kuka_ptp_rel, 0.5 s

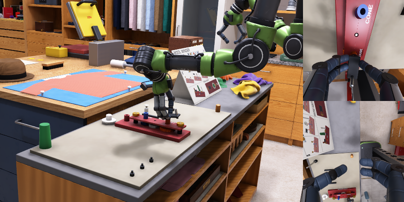R joints 25 -11 143 16 -98 160, 364 -322 324, -5 0 -100, -100 -4 5, 25, tips 0 -22 129, 12 21 131, -12 21 131. L joints 10 2 86 47 -105 90, 425 188 95, -21 -14 -97, 1 -99 14, 20, tips 0 20 144, 12 -18 146, -12 -18 146. Torso joints 823. Base. Camera -113 1282 480, 47 -84 -27, -87 -50 5

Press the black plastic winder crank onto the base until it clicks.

R: PTP_REL {A1 0.08, A2 -0.03, A3 0.03, A4 0.06, A5 -0.01, A6 -0.05}
R: GRIP(25.2)
L: PTP_REL {A1 -4.22, A2 -5.55, A3 8.40, A4 -6.51, A5 6.55, A6 -0.95}
L: GRIP(5.9)
